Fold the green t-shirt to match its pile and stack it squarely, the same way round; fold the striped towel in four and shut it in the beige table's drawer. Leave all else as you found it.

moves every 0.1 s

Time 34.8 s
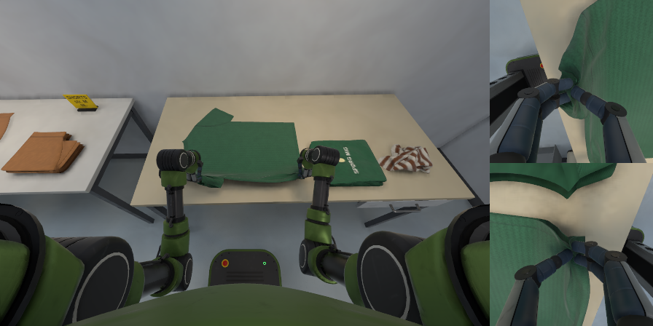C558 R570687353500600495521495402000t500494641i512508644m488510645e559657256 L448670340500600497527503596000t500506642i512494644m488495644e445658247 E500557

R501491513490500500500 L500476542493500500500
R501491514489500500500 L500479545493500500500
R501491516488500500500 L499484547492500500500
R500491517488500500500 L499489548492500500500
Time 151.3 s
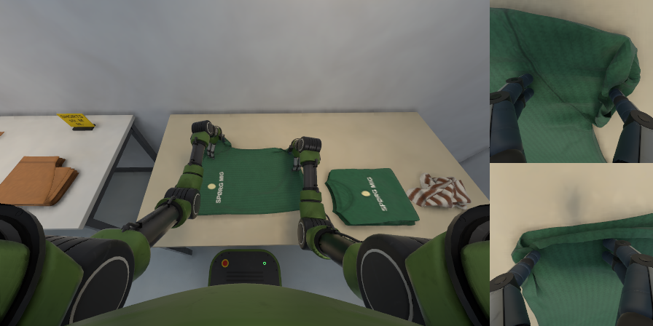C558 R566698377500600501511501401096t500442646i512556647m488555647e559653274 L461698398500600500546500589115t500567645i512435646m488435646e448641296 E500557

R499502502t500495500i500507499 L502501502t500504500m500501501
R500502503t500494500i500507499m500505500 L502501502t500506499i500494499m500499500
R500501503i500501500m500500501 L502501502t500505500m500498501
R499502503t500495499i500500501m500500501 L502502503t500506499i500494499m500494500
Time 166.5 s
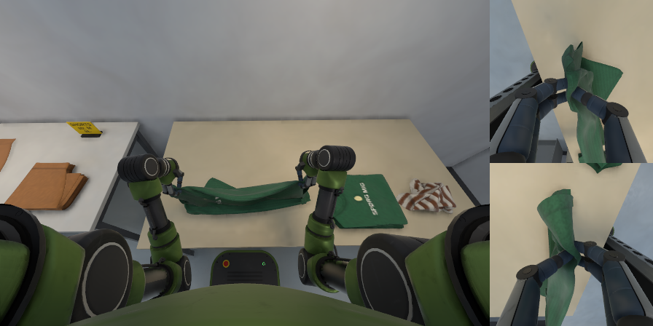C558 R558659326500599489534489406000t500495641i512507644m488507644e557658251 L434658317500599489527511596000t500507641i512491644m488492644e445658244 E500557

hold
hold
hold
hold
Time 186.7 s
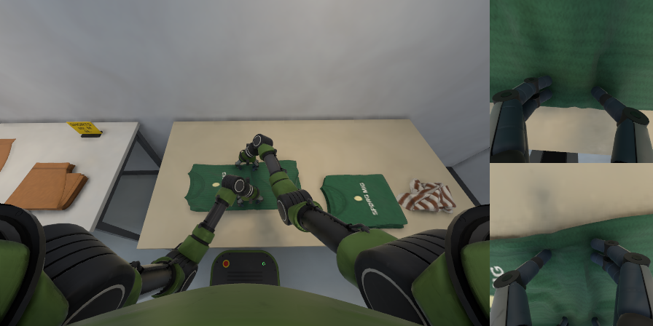C558 R504714375500600500600500504060t500460645i512538646m488537646e543642294 L506714323499600500600501505061t500540645i512462646m488462646e448658247 E500557

Rt500504500i500498500m500498500 Lt500495500i500503500m500503500
Rt500517497i500486498m500486498 Lt500481497i500514498m500514498
Rt500529492i500477495m500477495 Lt500470492i500523495m500523495
R500503498t500532489i500474494m500474494 Lt500469490i500526494m500526494
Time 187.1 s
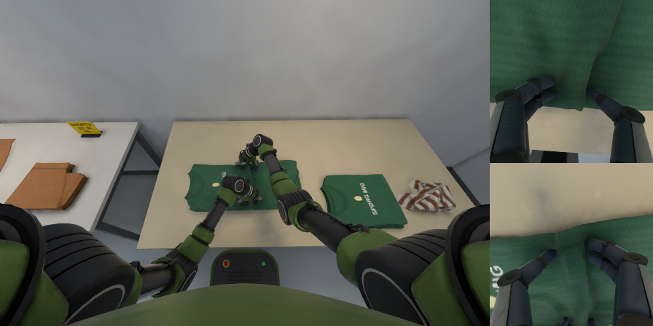C558 R504715375500600500600500504037t500474643i512528645m488528645e543642293 L506714323499600500600501505036t500525643i512472645m488472645e448658246 E500557

Rt500523492i500480495m500480495 Lt500479493i500520496m500520496
Rt500508499i500490499m500489499 L500501499t500493499i500510499m500510499
R500501498t500498504i500497502m500497502 Lt500502504i500502502m500503502
R500502498t500495505i500499503m500500503 L500502499t500504504i500500502m500500502
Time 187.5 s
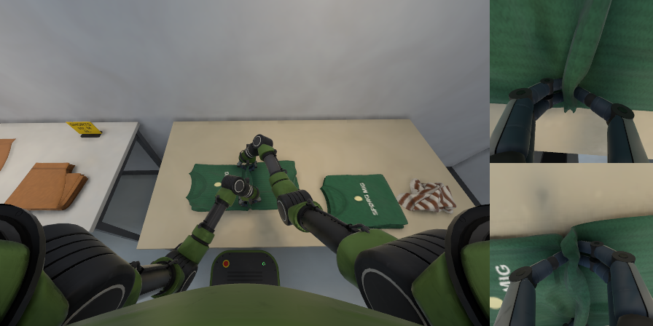C558 R504715374500600500600500504008t500489639i512515643m488514643e543642293 L506715323500600500600500505008t500512640i512486643m488486643e448658246 E500557

Rt500495504i500500502m500501502 Lt500504504i500498502m500499502
Rt500496503m500502502 Lt500503503i500498502
Rt500497502i500501501 Lt500503502m500498502
Rt500497502 Li500498502
Rt500496502i500502502m500503502 Lt500504501i500497501m500497501
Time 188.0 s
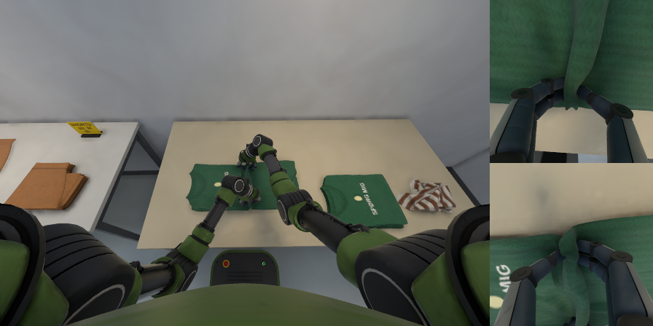C558 R504715375500600500600500504013t500485643i512515645m488514645e543642294 L506715323500600500600500505013t500516644i512486645m488485645e448658247 E500557

Rt500492502i500507502m500508502 L499503499t500508502i500492502m500492502
Rt500487502i500512502m500513502 Lt500512502i500487502m500487502
R500503498t500486501i500513501m500514501 L499502499t500512502i500486502m500486502
Rt500487501i500513501m500514501 Lt500511501i500486502m500487502
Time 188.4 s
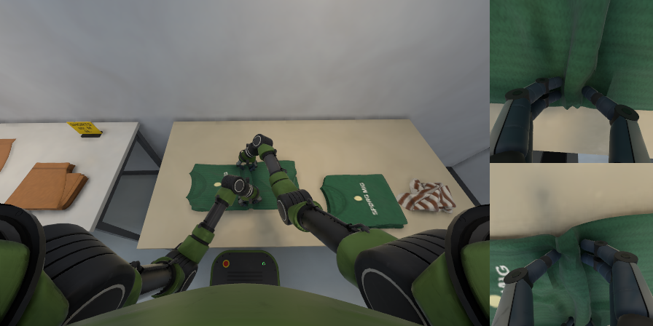C558 R503714375500600500600500504032t500474645i512524646m488523646e543642294 L506714323500600500600500505032t500526645i512477646m488476646e448658247 E500557

Rt500490501i500511501m500512501 Lt500509500i500488501m500489501
R501503498t500492501i500509501m500510501 Lt500507500i500490501m500491501
Ri500507501m500508501 Lt500505500i500491501m500492501
Rt500503500i500498500m500499500 L499502499t500497499i500501500m500501500
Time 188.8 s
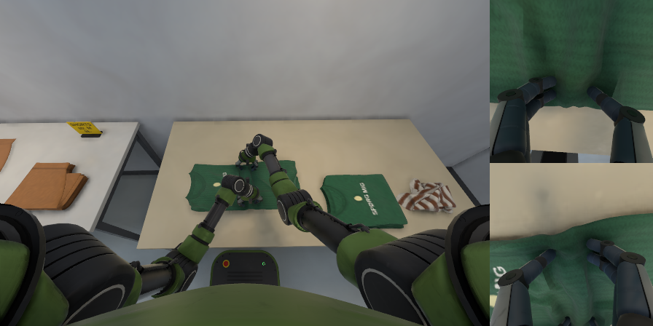C558 R503714375500600500600500504047t500467645i512531646m488531646e542642294 L506714323500600500600500505046t500533645i512469646m488469646e448658247 E500557

Rt500518496i500486498m500487498 Lt500483496i500512498m500512498
Rt500529490i500477494m500477494 Lt500472491i500522495m500522495
Rt500530488i500475493m500475493 Lt500471489i500524493m500524493
Rt500520491i500481494m500481494 Lt500479491i500520494m500520494
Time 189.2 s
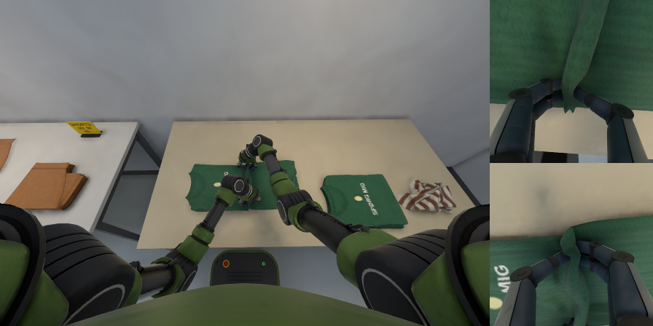C558 R504715374500600500600500504003t500492638i512513642m488512642e543642293 L506715323499600500600501505006t500510638i512487642m488486643e448658246 E500557

Rt500508499i500490498m500490499 L500501498t500491498i500511498m500512498
Rt500502502i500495500m500496501 L500501498t500497501i500505500m500506500
R500502499t500498503i500498501m500499501 L500502499t500501503i500502501m500502501
R500503499t500497503i500499501m500500501 Lt500501503i500501501
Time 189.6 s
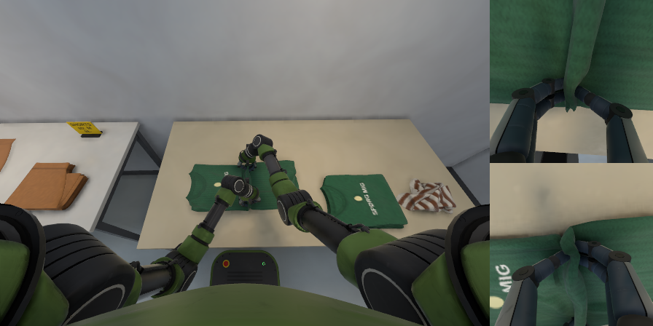C558 R504715375500600500600500504005t500490641i512513644m488512644e543642293 L506715323500600500600500505008t500512642i512488644m488487644e448658246 E500557

Rt500496503i500500501m500501501 Lt500502502i500499501m500500501
Rt500496503i500501502m500502502 Lt500502501i500499501
Rt500496502 Lt500502501m500499501
Ri500502501m500502501 Lt500502501i500498501
Rt500494501i500505501m500505501 L499503499t500504502i500495502m500496502
Rt500492502i500507502m500507502 Lt500507502i500493502m500493502
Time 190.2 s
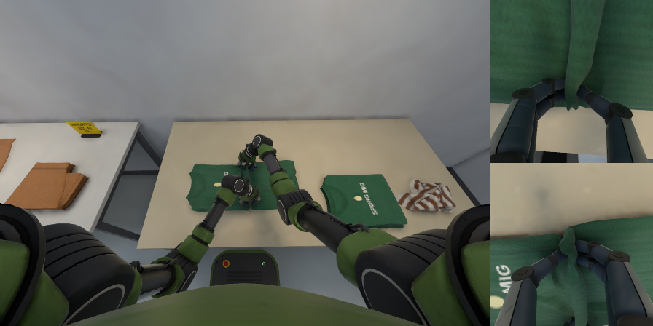C558 R503715375500600500600500504010t500486644i512513645m488513645e542642294 L506715323500600500600500505011t500515644i512487645m488487645e448658247 E500557

R500503499t500492502i500508502m500508502 Li500492502m500492502
Rt500493502i500509502m500508502 Lt500507501i500491502m500492502
Rt500494502i500509502m500509502 L499503499t500506501i500492502m500492502
Rt500495501i500508502m500508502 Lt500505501i500492502m500492502
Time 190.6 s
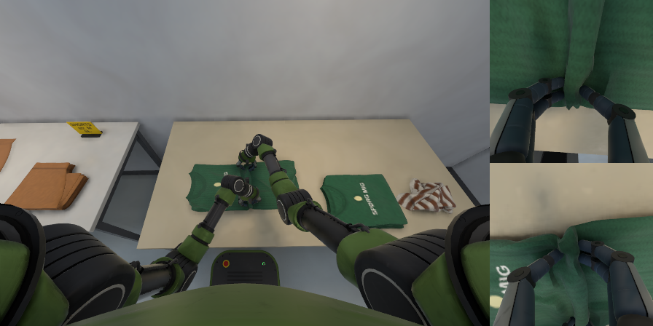C558 R503715375500600500600500504022t500479645i512518646m488518645e542642294 L506714323500600500600500505022t500521645i512482646m488482646e448658247 E500557

Rt500495501i500507502m500508502 L499502499t500504501i500493502
Rt500503499i500500501m500500501 Lt500498499i500500501m500501500
R501503498t500513496i500492498m500492498 Lt500487496i500509498m500510498
Rt500523491i500484495m500484495 Lt500477491i500517494m500518494
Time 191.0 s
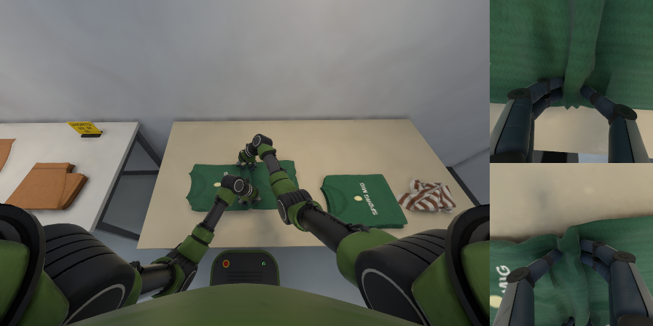C558 R503714375500600500600500504021t500481644i512519646m488519646e542642294 L506714323500600500600500505021t500520644i512481646m488481646e448658246 E500557

Rt500525489i500481493m500481493 Lt500475488i500519492m500520492
Rt500520489i500482493m500483493 L500502499t500480490i500517493m500518493
R500501498t500514493i500486495m500486495 Lt500485493i500514495m500514495
R500502498t500511496i500489497m500489497 Lt500487494i500512496m500512496
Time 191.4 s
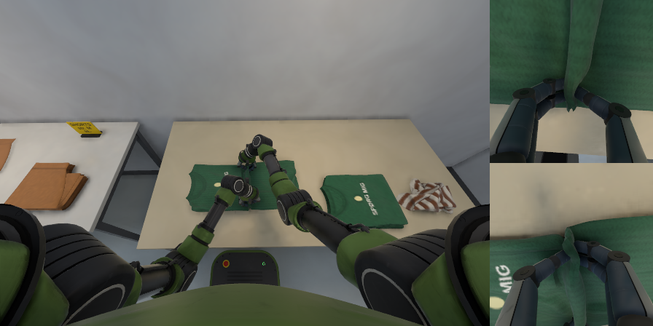C558 R503715374500600500600500504002t500491641i512511644m488511644e542642293 L506715323500600500600500505004t500511641i512489643m488489644e448658246 E500557

Rt500509497i500491498m500491498 L500502499t500488495i500510497m500511496
Rt500508497i500493498m500493498 Lt500489496i500509497m500510497
R500503499t500505499i500495499m500495499 Lt500491497i500507498m500508498
Rt500502500i500497500m500497500 Lt500492497i500506498m500507498
Rt500500501i500499500m500499500 Lt500494498i500505499m500506499
Rt500505499i500495499m500495499 Lt500487494i500511496m500511496
R500503498t500509496i500492497m500492497 Lt500481491i500515494m500516494
Rt500517491i500486494m500485494 Lt500478488i500518492m500519492
Rt500522487i500481491m500480491 Lt500478488i500518492
Rt500522487i500480491 L499502498m500519491
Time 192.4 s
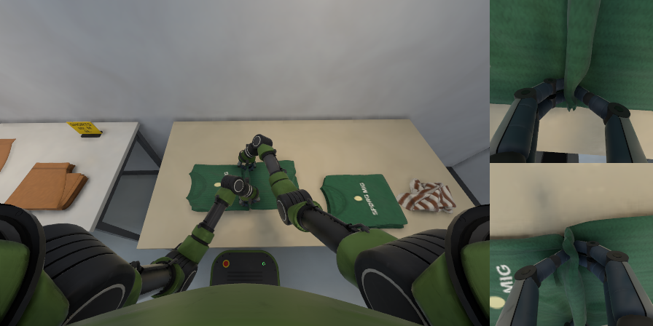C558 R503715375500600500600500504002t500491642i512510644m488510645e542642294 L506715323500600500600500505004t500510642i512490644m488489644e448658246 E500557

R500502498
hold
Rt500523487
R500503498 Lt500478487
hold
hold
Li500518492
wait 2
R498498499 L497498499500501499500
R495492500500501500500 L495492499
R493486501501501500500 L492486499501501499500
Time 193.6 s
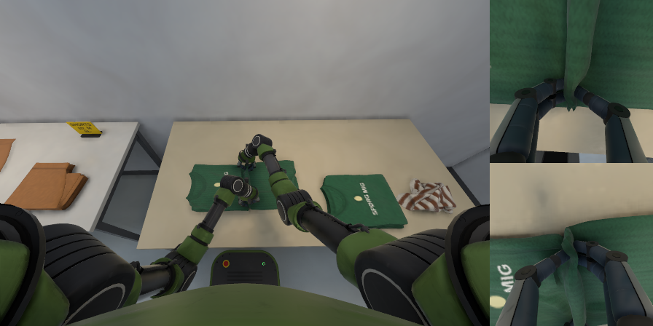C558 R503714374500600500600500504002t500491642i512510645m488511645e542642293 L505714323500600500600500504004t500510642i512490644m488490644e447658245 E500557

R491481502 L491481500
R491478502502500501500t500523486m500480491 L489479499502500500500
R489476502502500501500 L489477500502500500500
R488474502503500500500 L487475500503500500500
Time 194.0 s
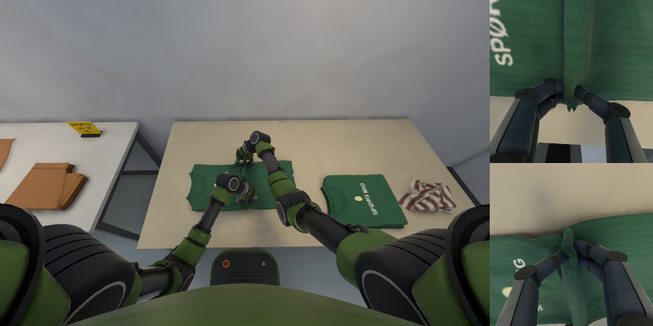C558 R500708375500600502600500504002t500491642i512510645m488510645e541642292 L502708323501600502600499504003t500510642i512490644m488490644e446658243 E500557

R487473502503500500500 L486473500504500501500
R485472502505500500500 L484472500505500501500
R484471502505500500500 L483471500505500501500
R482469501507500500500 L482470501506500500500
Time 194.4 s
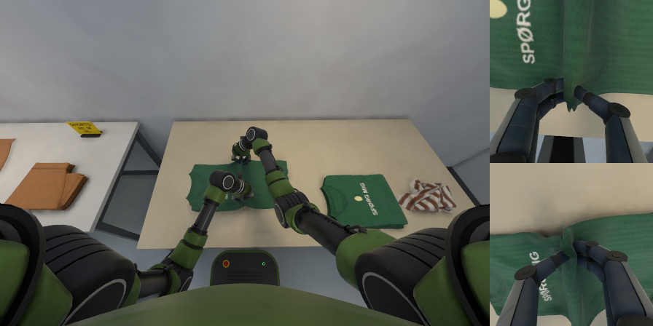C558 R495699376500600506600500504002t500491642i512510645m488510645e540642291 L497699323500600507600500503003t500510642i512490644m488490644e445658241 E500557

R481468501508500500500 L480469501507500500500
R480468501509500500500 L479469501509500500500
R479468500509500500500 L478468501510500500500
R479468500510500500500 L478468501510500500500i500519491
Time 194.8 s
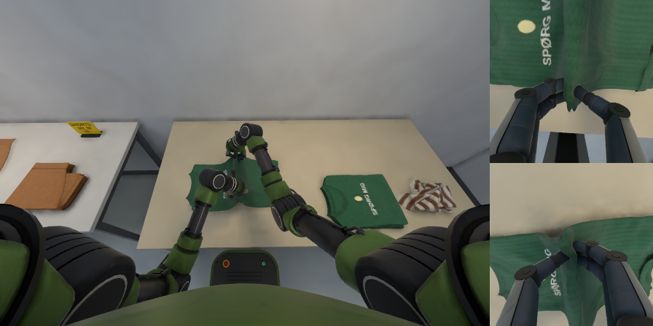C558 R488688377500599516600499504002t500491642i512510645m488510645e537643289 L490688324501599516600499503003t500510642i512490644m488490644e444658237 E500557

R478468500511500500500 L477468501511500500500
R478468501512500500500 L478468501511500500500
R478469501512500500500 L478469500512500501500
R480470501512500500500 L479470500512500501500
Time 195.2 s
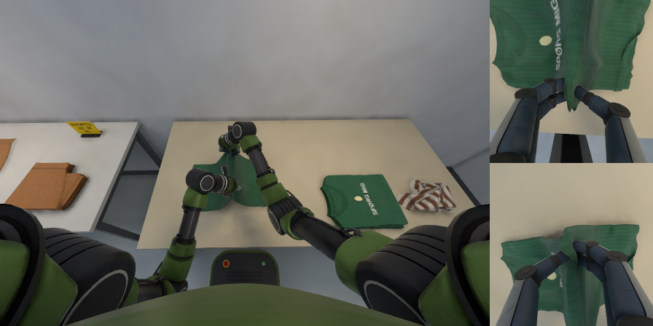C558 R481678378500596528600499503002t500491642i512510645m488510645e535644287 L482678325501596528600498503003t500510642i512490644m488490644e443657232 E500557

R480471501512500501500 L480472500512499501500
R482473501511500501500 L481474500511499500500
R483475500511500500500 L482475501510500500500
R484477500510500500500 L483477501510500500500
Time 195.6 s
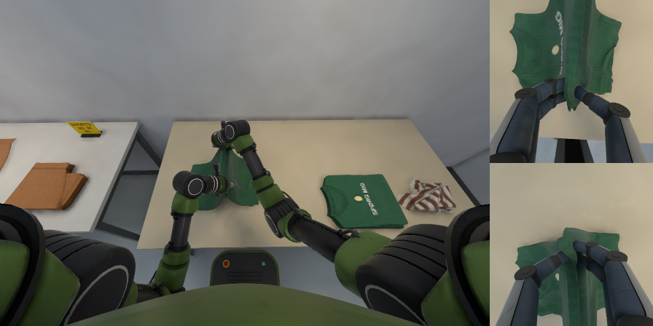C558 R475669379500592540600499503002t500491642i512510645m488510645e532644285 L476669326501592540600498503003t500510642i512490644m488490644e443657227 E500557

R485478500510500500500 L484478501510500500500
R487480501509500500500 L486481500509500500500
R488482500508500500500 L487482500508500501500
R490484500507500500500 L489484499507500501500
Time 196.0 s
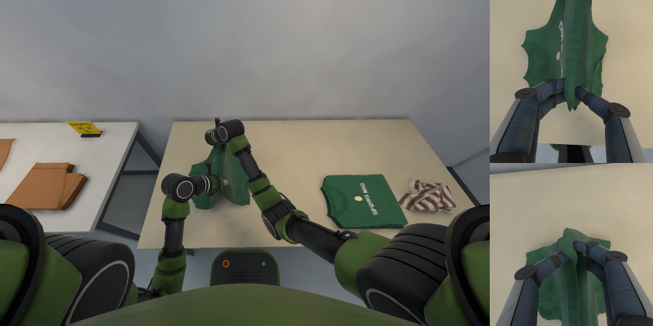C558 R470662379500587549600498503002t500491642i512510645m488510645e530644284 L470662327501587549600497503003t500510642i512490645m488490644e444656224 E500557

R491486500506500500500 L491486500506500501500
R494490500505500500500 L494491499504500500500
hold
hold
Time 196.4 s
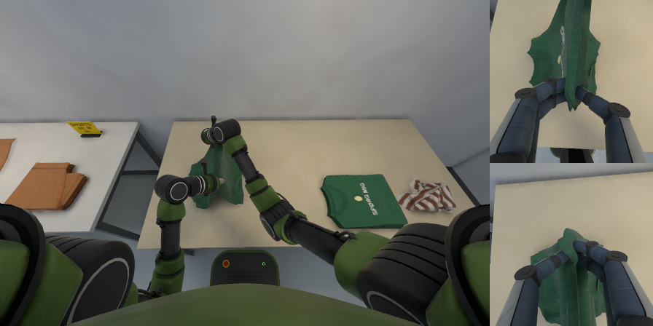C558 R467659380500584554600498503002t500491642i512510645m488510645e529644283 L468659327500584553600498503003t500510642i512490645m488490644e444656222 E500557

L501499499501500500500
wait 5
R501500499
R502500499
hold
hold
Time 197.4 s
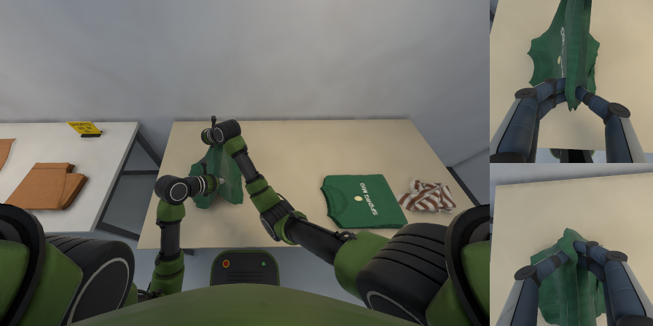C558 R467659380500584554600498503002t500491642i512510645m488510645e529644283 L468659327501584554600498503003t500510642i512490645m488490644e444656222 E500557

hold
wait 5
R500496500 L501496498
R500491500e500491501 L501490498e500492500
R501483500e500483501 L501483498e500483500
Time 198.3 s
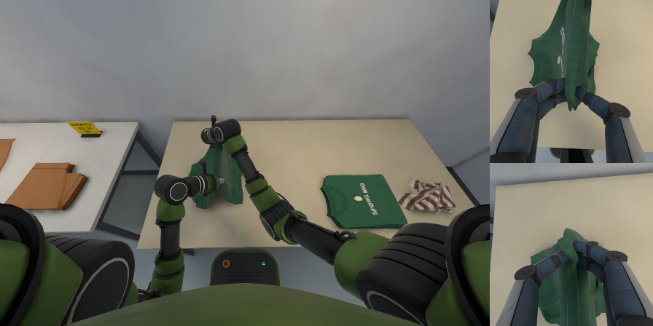C558 R467658380500584554600498503002t500491642i512510645m488510645e529645283 L468658327500584554600498503003t500510642i512490645m488490644e444657222 E500557

R501475499e500475501 L501475499e500476500
R501469499e500472501 L501469498e500474502
R501466499e499471502 L501466498e500474504
R501468499e499472502 L501468499e500474503
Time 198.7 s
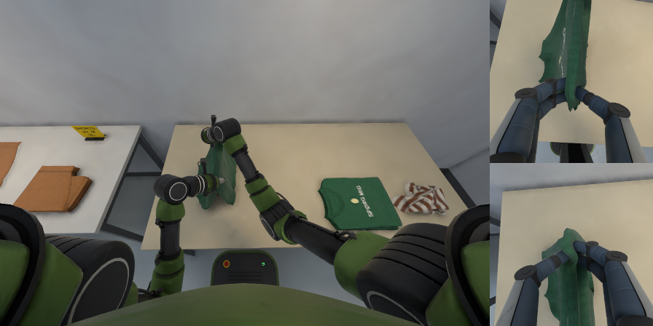C558 R467657380500584554600498503002t500491642i512510645m488510645e529645284 L468657327500584554600498503003t500510642i512490645m488490644e444657223 E500557

R501470499e500472501 L500470499e500474502
R501472499e500472501 L500472499e500473501
R501471499e500472501 L501471498e500473500
R501473499e500473500 L501473498e500473499
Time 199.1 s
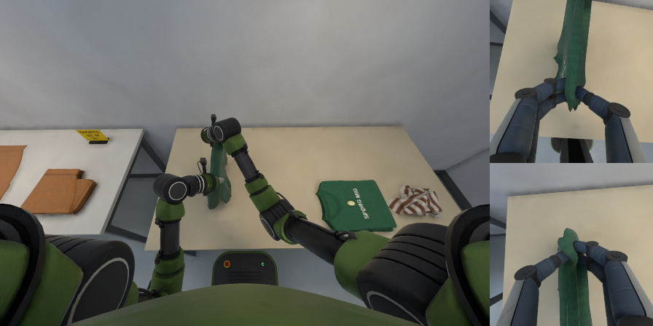C558 R468657380500584554600498503002t500491642i512510645m488510645e529645284 L468657327501584554600498503003t500510642i512490645m488490644e444657223 E500557

R501473499e500473501 L501473498e500473500
R501474499e500473501 L501474499e500473500
R501473499e500472501 L501472499e500473500
R501472499e500472501 L501472499e500472500
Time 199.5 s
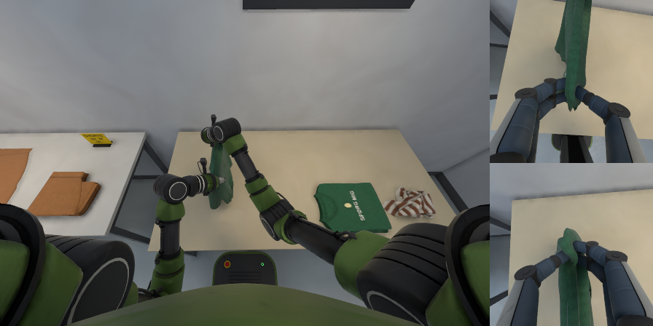C558 R468657380500584554600498503002t500491642i512510645m488510645e529645284 L468657327500584554600498503003t500510642i512490645m488490644e444657223 E500557

R501471499e500472501 L501471498e500472500
R500471499e500472501 L501471498e500473500
R500474499e500473500 L501474498e500473499
R501480499e501475499 L501480498e500473496
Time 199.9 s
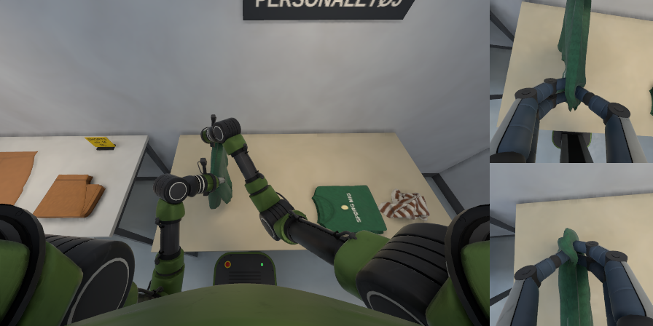C558 R467657380500584554600498503002t500491642i512510645m488510645e529645284 L468657327500584554600498503003t500510642i512490645m488490644e444657223 E500557

R501488499 L501488499e500482496
hold
hold
hold
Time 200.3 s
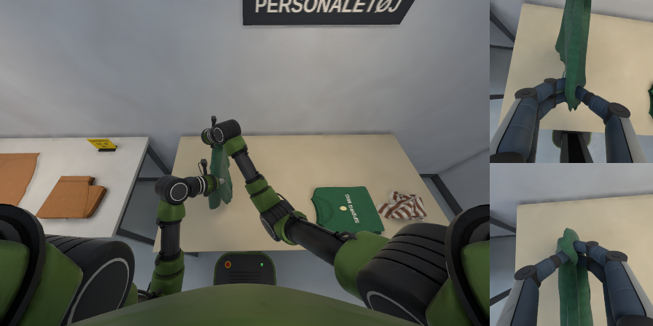C558 R467659380500584554600498503002t500491642i512510645m488510645e529644283 L468659327500584554600498503003t500510642i512490645m488490644e444656222 E500557

hold
hold
hold
hold
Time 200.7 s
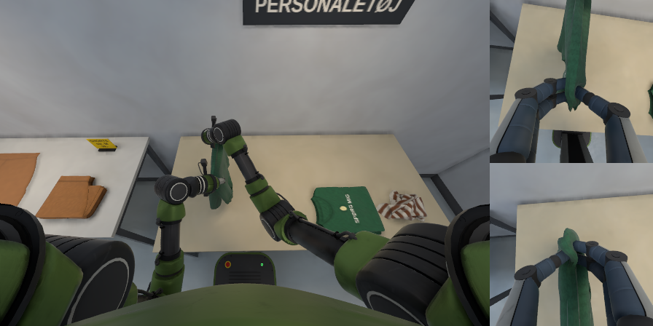C558 R467659380500584554600498503002t500491642i512510645m488510645e529644283 L468659327501584554600498503003t500510642i512490645m488490644e444656222 E500557

hold
L501499498
hold
hold
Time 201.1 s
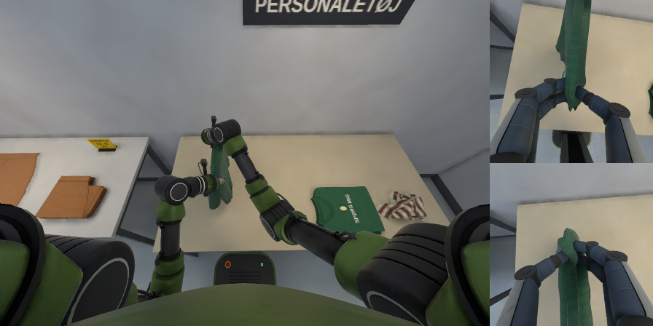C558 R467659380500584554600498503002t500491642i512510645m488510645e529644283 L468659327500584554600498503003t500510642i512490645m488490644e444656222 E500557

hold
hold
hold
hold
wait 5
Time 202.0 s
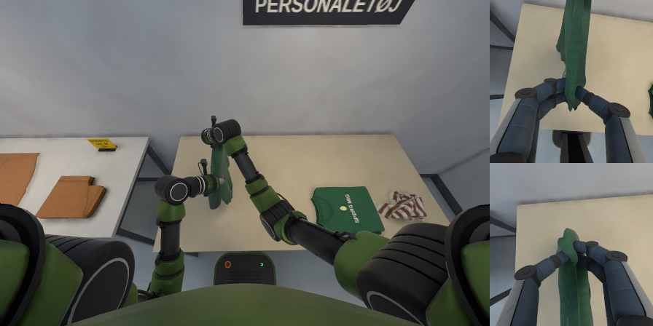C558 R467659380500584554600498503002t500491642i512510645m488510645e529644283 L468659327500584554600498503003t500510642i512490645m488490644e444656222 E500557

B499498500
B498493502
B496486504
B495478505
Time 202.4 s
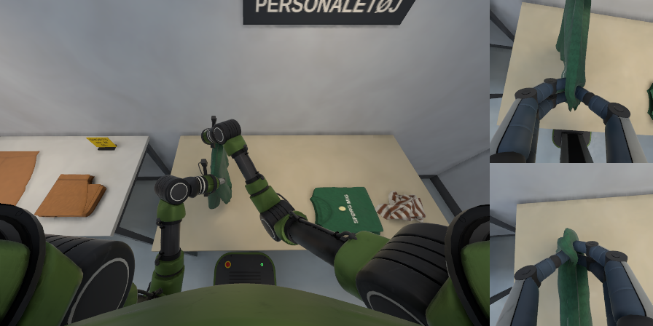C558 R468659379500584554600498503002t500491642i512510645m488510645e530644283 L469659327501584554600497503003t500510642i512490645m488490644e445656222 E500557

R505499498500500501500 B493471506
B491464508
B489459510
B488453511
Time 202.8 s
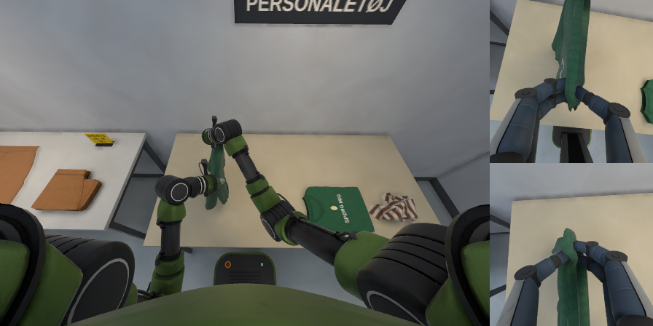C558 R468659380500584554600498503002t500491642i512510645m488510645e528644283 L468659327501584554600498503003t500510642i512490645m488490644e442656223 E500557

B487448512
B485443513
B484439514
B484435515
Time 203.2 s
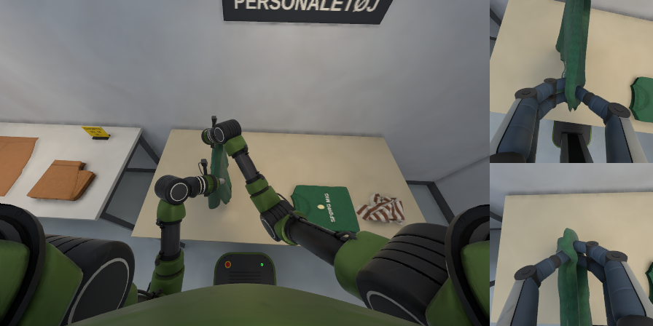C558 R468659380500584554600498503002t500491642i512510645m488510645e527644284 L468659327501584554600498503003t500510642i512490645m488490644e442656223 E500557

B483432516
B482429516
B482427516
Lt500478488 B482426517
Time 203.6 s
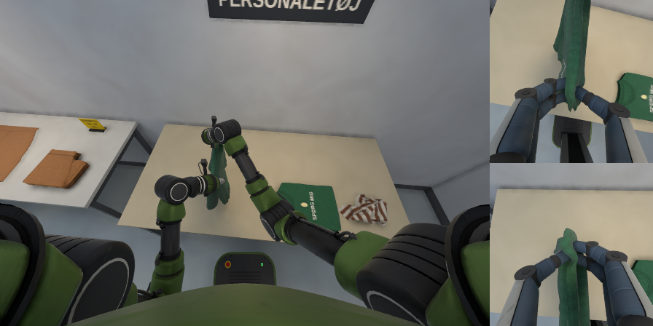C558 R468659380500584554600498503001t500491642i512510645m488510645e526644284 L468659327501584554600498503003t500510642i512490645m488490644e441656224 E500557

B482426517
B482427517
B482428517
B482430516
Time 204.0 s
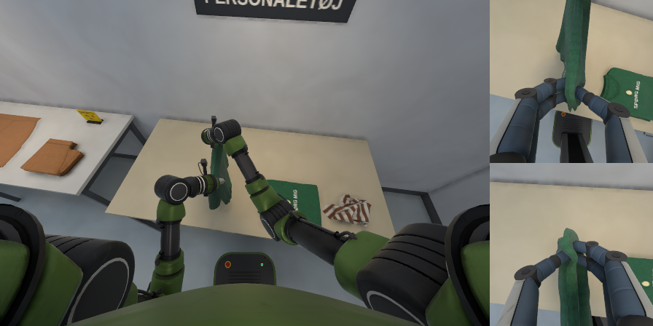C558 R467659380500584554600498503001t500491642i512510645m488510645e526644284 L468659327500584554600498503003t500510642i512490645m488490644e440656223 E500557

B483432516
B484435515
B484438514
R500499500 B485443513
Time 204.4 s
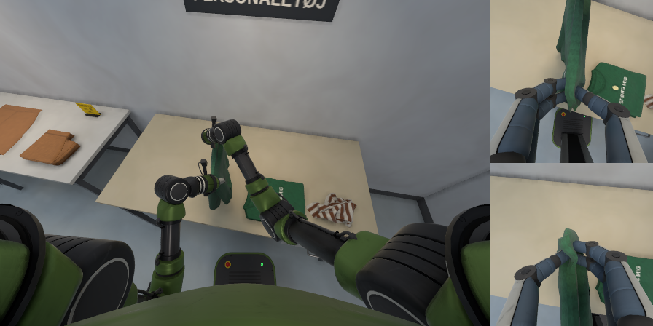C558 R467659380500584554600498503001t500491642i512510645m488510645e526644284 L468659327500584554600498503003t500510642i512490645m488490644e441656223 E500557

B487448512
B488453511
B489458509
B491465508
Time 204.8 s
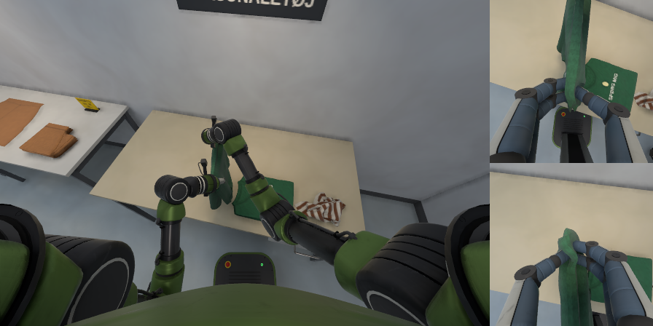C558 R467659380500584554600499503001t500491642i512510645m488510645e527644284 L468659327500584554600498503003t500510642i512490645m488490644e442656223 E500557

B493472507
B495479505
B496485503
B498492502
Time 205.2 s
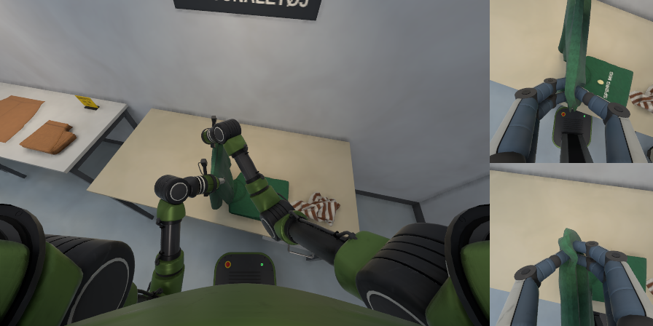C558 R467659380500584554600499503001t500491642i512510645m488510645e528644284 L467659327500584554600498503003t500510642i512490645m488490644e443656223 E500557

hold
hold
hold
hold
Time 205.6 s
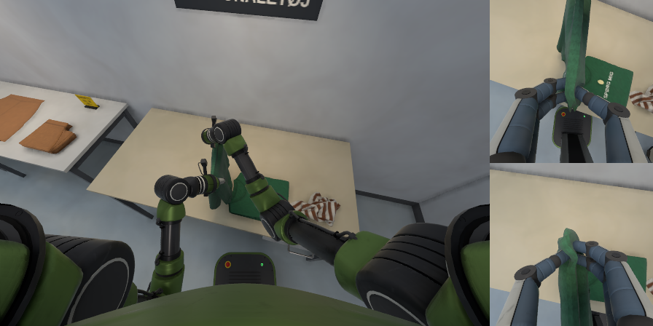C558 R468659380500584554600498503001t500491642i512510645m488510645e530644283 L468659327501584554600498503003t500510642i512490645m488490644e445656222 E500557

hold
hold
hold
hold
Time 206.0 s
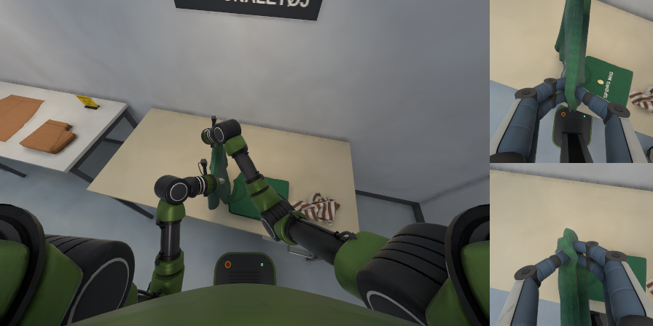C558 R467659380500584554600498503001t500491642i512510645m488510645e529644283 L468659327500584554600498503003t500510642i512490645m488490644e444656222 E500557

hold
hold
hold
hold
